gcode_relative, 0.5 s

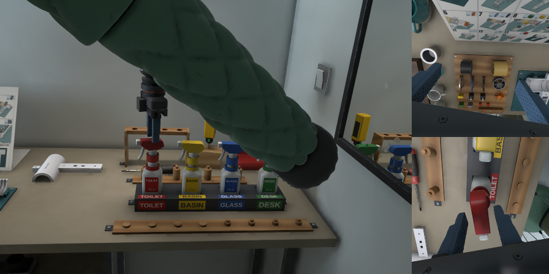R 669 -268 1025, 0 0 -100, -88 -48 0, 40. L 717 569 1107, 0 0 -100, 0 -100 0, 110. Base. Camera -257 -467 1383, 93 5 -35, 8 -99 7

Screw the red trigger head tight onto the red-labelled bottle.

T1 G91 G1 X-0.4 Y-0.7 Z4.4 A-0.2 B0.0 C56.5 S39.8
